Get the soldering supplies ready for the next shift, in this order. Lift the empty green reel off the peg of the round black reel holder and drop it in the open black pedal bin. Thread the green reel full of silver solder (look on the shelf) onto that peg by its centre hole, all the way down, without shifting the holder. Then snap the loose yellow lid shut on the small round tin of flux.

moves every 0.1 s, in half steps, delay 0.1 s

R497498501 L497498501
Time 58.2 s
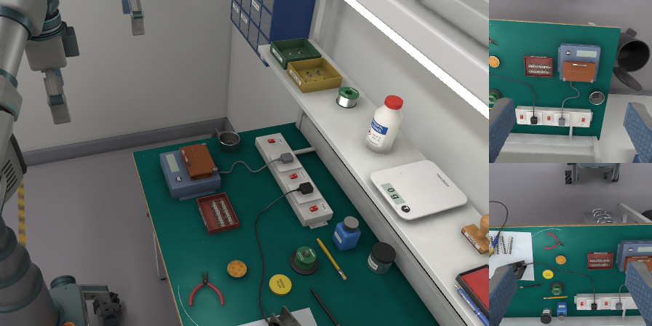C544 R430617399500600499463501593096e423601330 L445620481500600500463499593096e372593499

B502496500
B507486499
B513472498
B519460497
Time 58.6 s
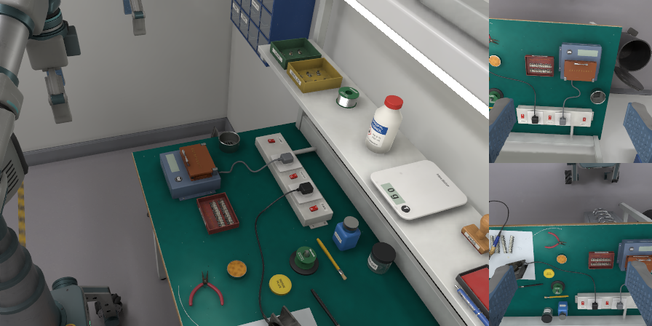C544 R432616398501600498464502593096e428601325 L448620479500600499464501593096e377593494

R513502475 B522451496
B524447496
B524449496
B522455496
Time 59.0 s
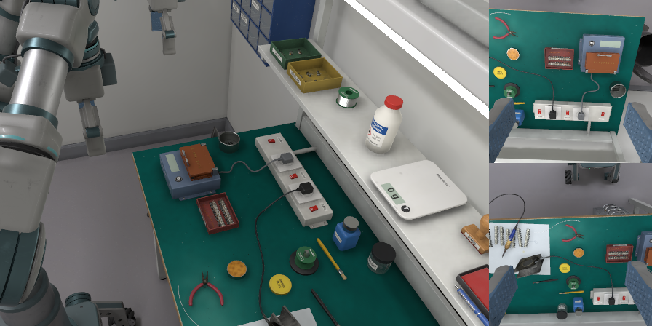C544 R453617375499600500465500594096e444602306 L469620456499600501465499594096e397593476

B517466497
B512478498
hold
hold
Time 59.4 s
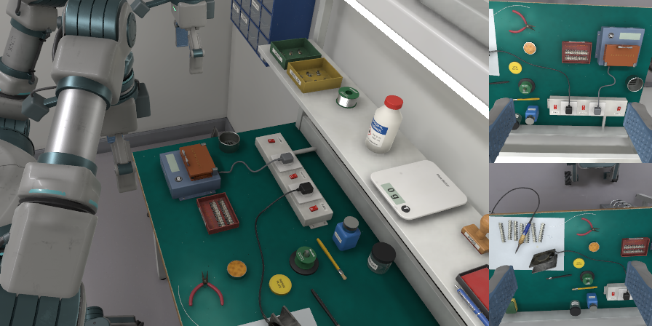C544 R462617365499600500465500594096e452600300 L479620446499600501465498594096e404593470

hold
hold
L502498492
hold
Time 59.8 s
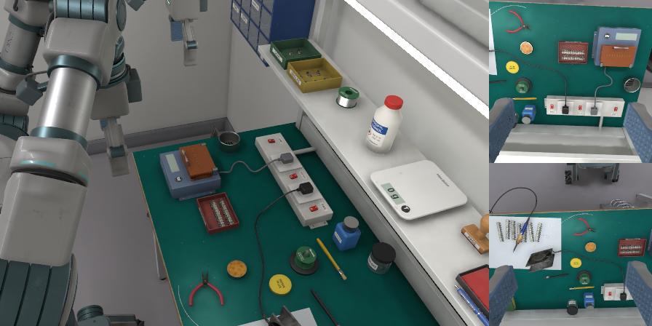C544 R459617371500600498465502594096e452600300 L476620452500600500465500594096e404593471

hold
hold
hold
hold
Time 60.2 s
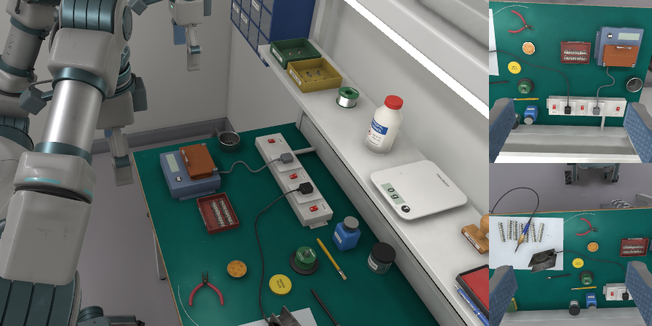C544 R461617367500600500465500594096e452601298 L478620448499600501465499594096e405593469

L511524501498484495482e511510514 B500500500
L530552495496466491500e520520531
L548576486493454487500e532532543
L557588480490444484500e535538545
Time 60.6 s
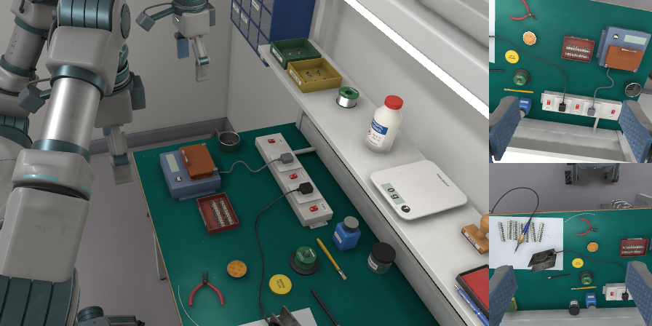C544 R460617368500600499465501594096e452601299 L484630447505600499446504584078e408596475

R498498499 L560596479489438481500e538542540
L560598479489438483500e535534524
L559598476487438482500
L559598476482438482500
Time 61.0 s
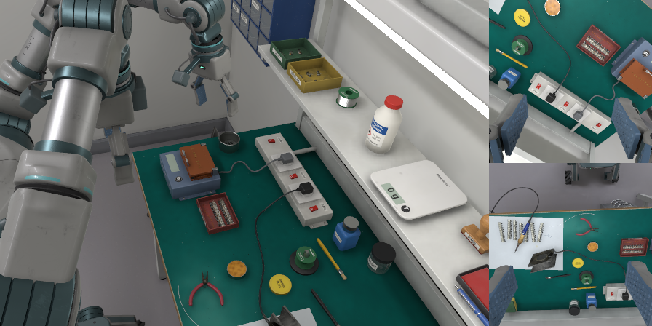C544 R461617368500600499465501594096e452601298 L498652443519598497415518550078e415603480

L560598479480440483500
L562600480480440483500e543532495
L562600480477440484500e547538495
L562600480474440485500e551542492
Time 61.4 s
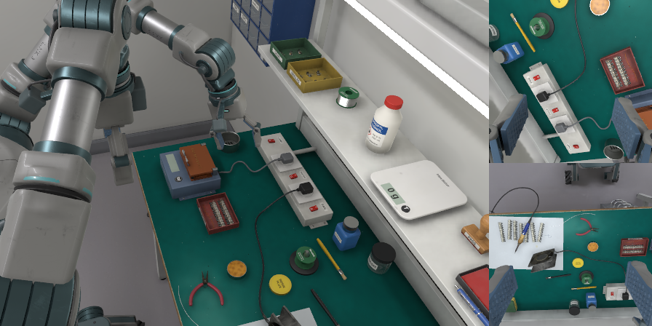C544 R461617368500600499465501594096e452601299 L512674438532594494406533504078e424609478

L561596482472442484500e553548493
L559598481472442484500e555560497
L559600481470442485500e559574499
L562598480465444485500e559582499
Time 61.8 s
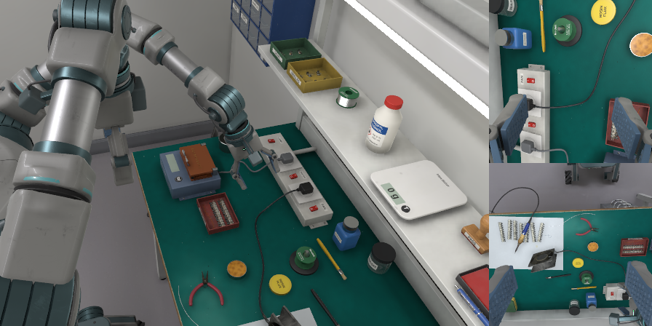C544 R461617367500600499465501594096e452601298 L526696434545589492418538457078e436621477

L562598480465446485500e556590495
L561598482463446485500e554598492
L559600481460448486500e549604487
L561598482460450486500e543608482
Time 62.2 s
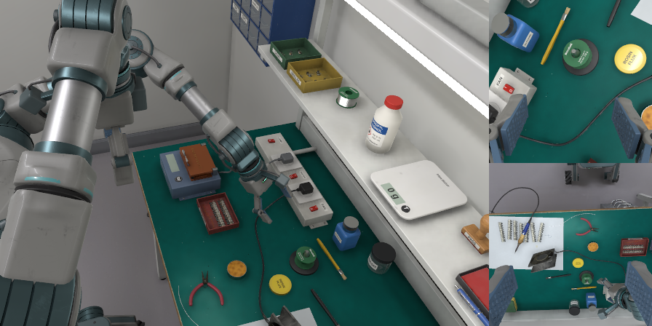C544 R461617368500600499465501594096e452601299 L540718429557581489447527420078e447641476

Re504500502 L558598483460452486500e539610473
L556590483462454487500
L545572487467464490500
L531548491478474491500
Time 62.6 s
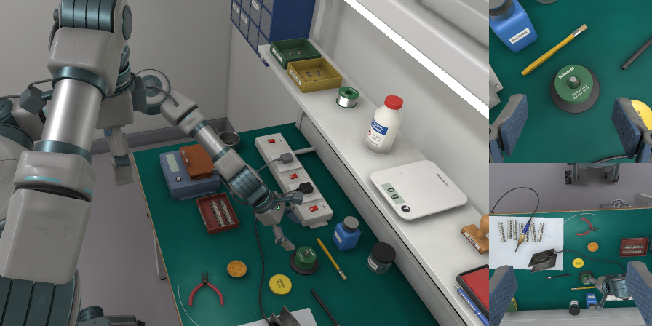C544 R461617367500600499465501594096e452601298 L552738425567573487477504403078e454663470

L514524498488486494500
hold
hold
hold
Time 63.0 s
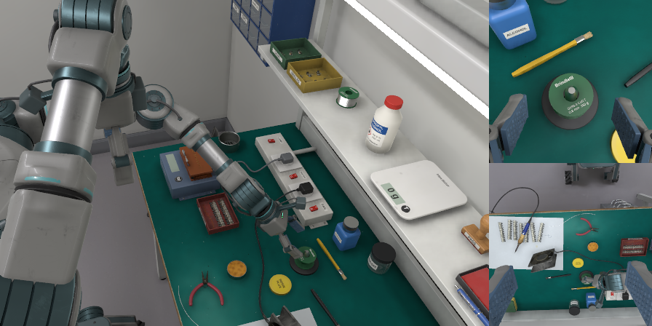C544 R461617368500600499465501594096e452601299 L555741425570571488483499401078e454667469

L497498501
hold
L505510498500498500492
L521530495
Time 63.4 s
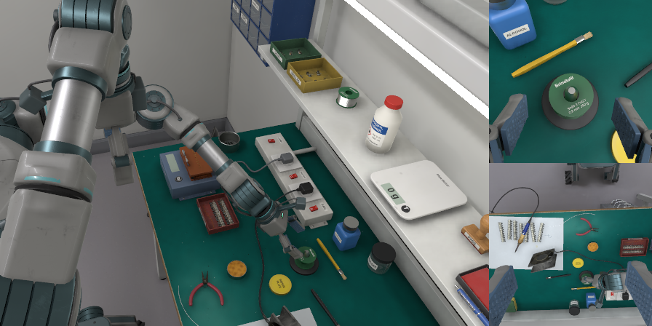C544 R461617368500600499465501594096e452601299 L555742424570571488484499401076e455669468

L529544492503500499500
L528546494503500499500
L521542497
L514534498
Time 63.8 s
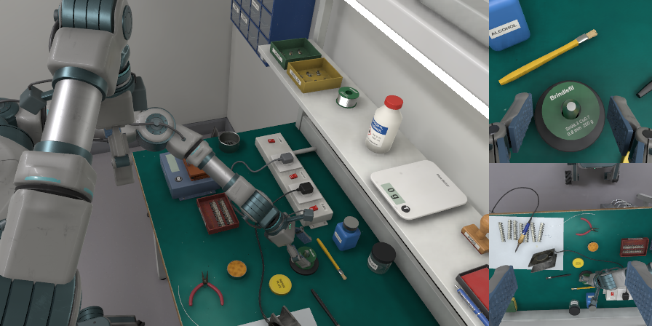C544 R461617367500600499465501594096e452601299 L562753423569571489484500401070e456681457

L507520499
L502508501
hold
hold
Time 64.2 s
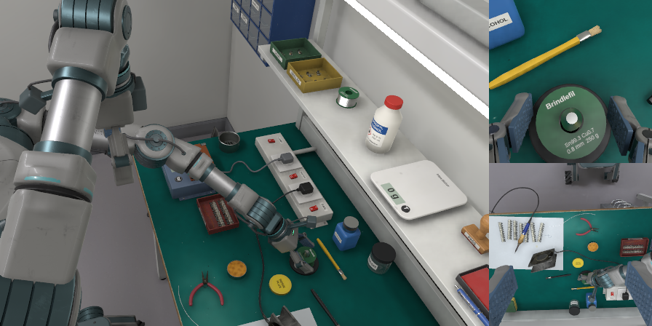C544 R461617367500600499465501594096e452601299 L564756422570571489484500401070e456686453

L495494502500500500460
L493494501500500500460
L493496501500500500460
L495496502501500498460
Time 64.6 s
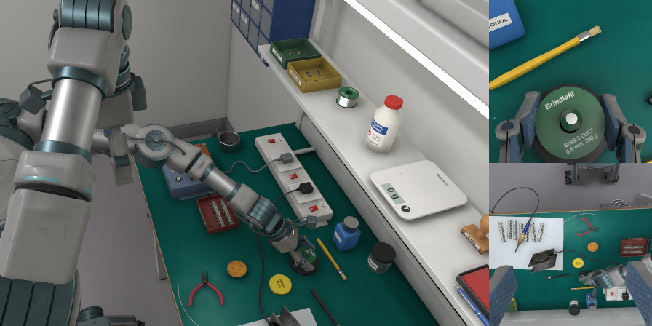C544 R461617368500600499465501594096e452601299 L564756422570571489484500401054e456686453

L495496502501500498490
L495496502500500500490
L495484502500498500490
L493462501
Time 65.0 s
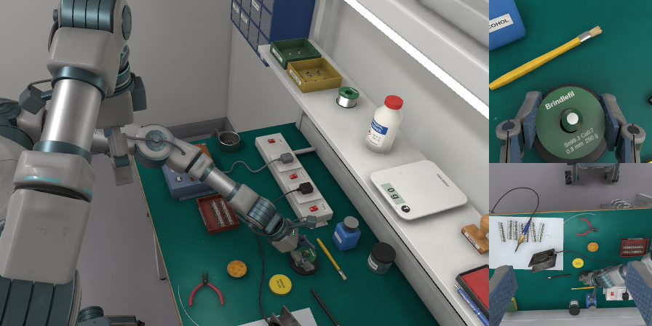C544 R461617368500600499465501594096e452601299 L564755423570571489484501401053e456685453

L496444500
L494440499
L494438499
L496434500
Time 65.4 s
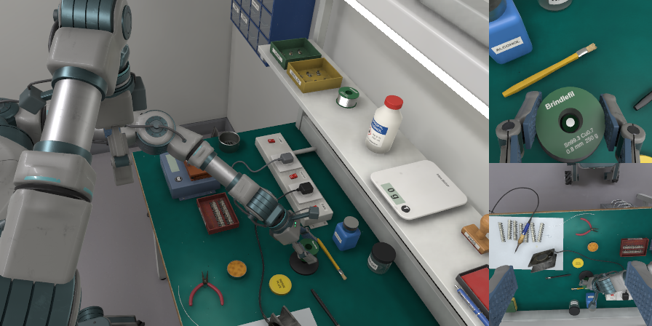C544 R461617368500600499465501594096e452601299 L564745423570571490485501401053e456678457

L485434512497498501500e498444526
L464436535497490501500e492426547
L445446555499482502500
L432460567500478504500
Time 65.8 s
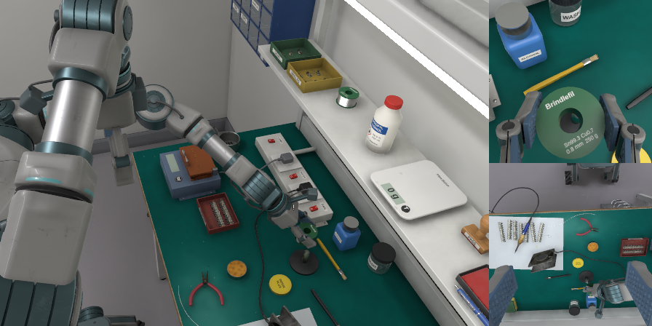C544 R461617367500600499465501594096e452601299 L558731429570571494492500400053e454660468

L430470572500476504500e470458572
L430472572500476504500e468474571
L432472571500476504500
L433472569500478504500
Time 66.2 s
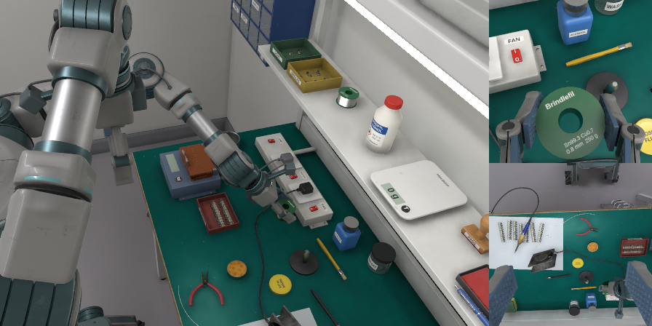C544 R461617368500600499465501594096e452601299 L543725444568573507509500400053e446651484

L442476560500480504500
L453482548501484503500
L469488529501488503500
L486494513
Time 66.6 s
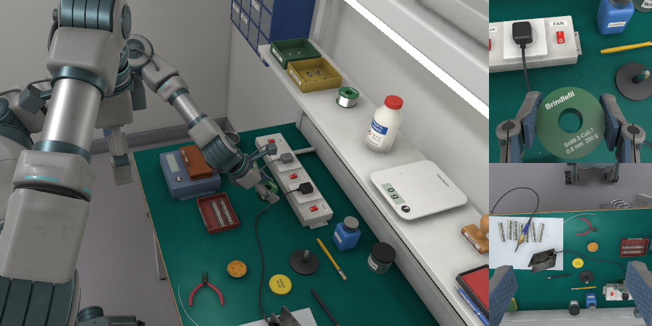C544 R460617368500600499465501594096e452601298 L533721454566574514521500402053e440647492

hold
hold
hold
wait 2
L495494502
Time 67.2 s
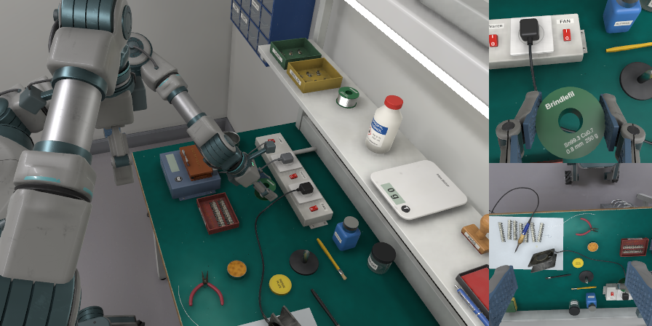C544 R461617368500600499465501594096e452601298 L533721454565574515522501402053e440647492

hold
hold
hold
B500503500
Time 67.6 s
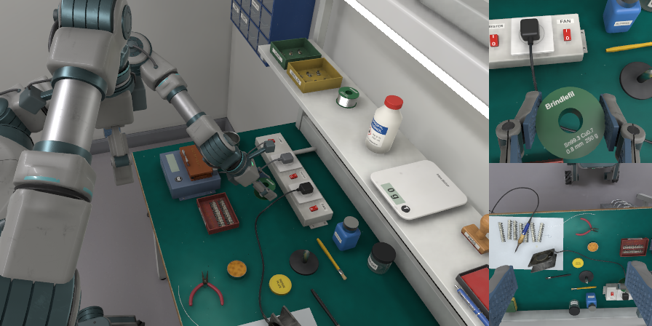C544 R461617368500600499465501594096e452601298 L532721455565574515522501402053e440646492

B501511500
B503522500
B504534500
B505544500
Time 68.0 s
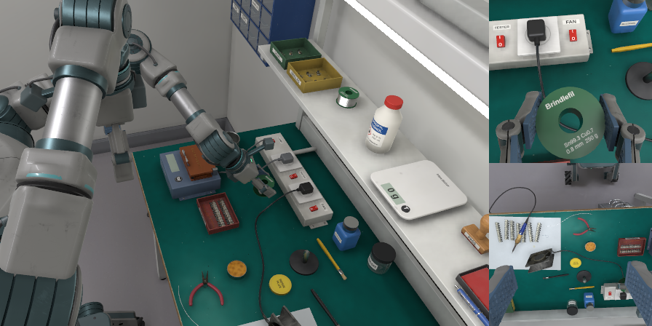C544 R459617373499600500465500594096e450600308 L531720461565574516522502402053e437646501

B506553500
B508559501
B508562501
B508563500
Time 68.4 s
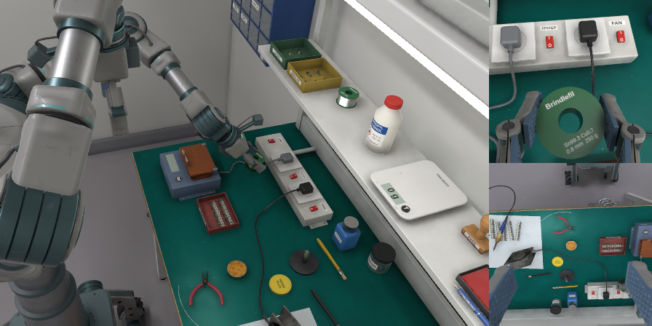C544 R452617402500600499465501594096e444600334 L524721489565574515522500402053e430646527

B508563500
L499496493 B508561501
B507557501
B506551500
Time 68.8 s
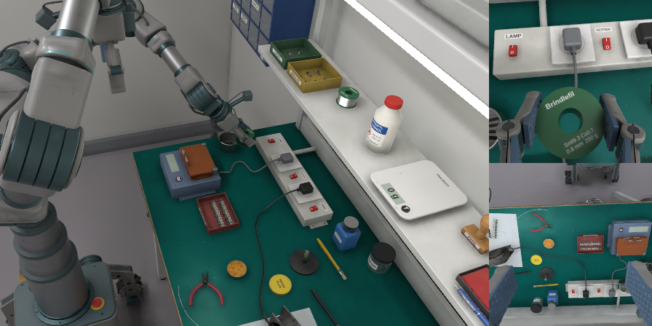C544 R446617428500600499465501594096e438601358 L518721515565574515522500402053e425646552

B505543500
B504534501
B503523501
B501511500
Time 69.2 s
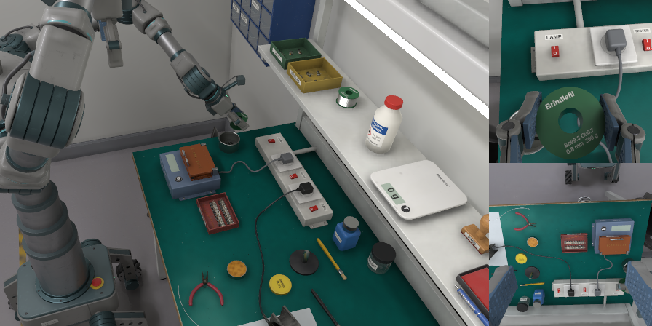C544 R442617444500600498465501594096e435601372 L513721531565574515522500403053e422646567

hold
hold
hold
hold
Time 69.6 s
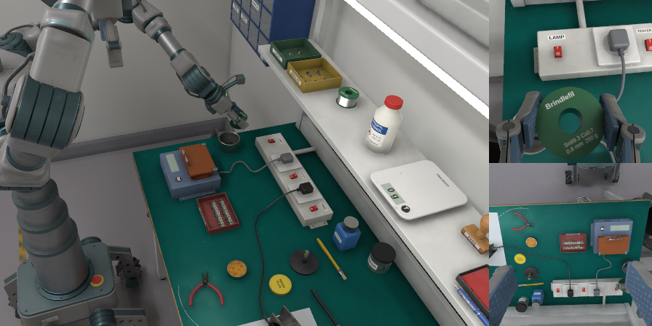C544 R443617441500600500465500594096e435602372 L514721529565574516522501402053e422646566

hold
hold
hold
hold
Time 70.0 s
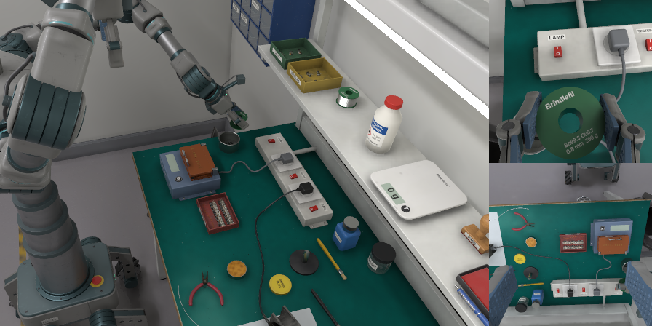C544 R442617443500600499465501594096e434601374 L514721530565574515522501403053e421646568

hold
L481508520499492502500 B500500500
L464520544499482502500
L449530564496476503500
